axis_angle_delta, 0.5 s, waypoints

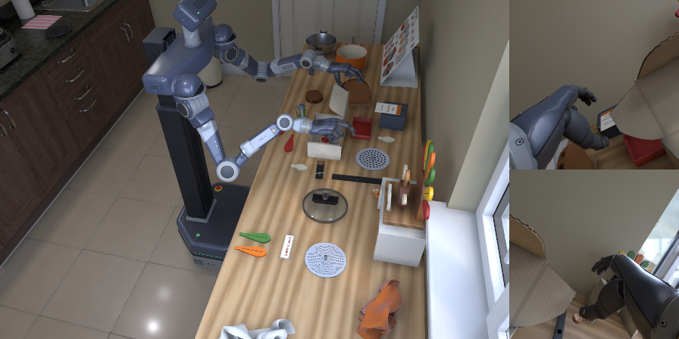R 668 -145 213, 70 9 -71, 72 -6 70, 76, tips 15 1 124, 23 92 126, 7 93 125, -10 40 66, -22 39 60. L 667 253 195, 61 -17 -78, -78 3 -62, 76, tips 15 -2 125, 24 -92 126, 7 -92 125, -10 -40 66, -21 -39 60. Base. Camera 732 -1437 1279, -24 68 -69, 96 25 -8

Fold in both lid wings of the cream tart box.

right position: 2.9 0.0 -1.5; rotation: 0.54 0.58 -0.61 4.1; gripper: 7.6; thumb: 0.0 0.0 0.0; index: 0.0 0.0 0.0; middle: 0.0 -0.1 0.0; ring: 0.0 0.0 -0.1; little: 0.0 0.0 0.0
left position: 3.1 -0.8 0.3; rotation: -0.17 -0.36 0.92 9.5; gripper: 7.6; thumb: 0.0 0.0 0.0; index: 0.0 0.0 0.0; ring: 0.0 0.0 0.0; little: 0.1 0.1 0.0
base: 0.0 0.0 0.0
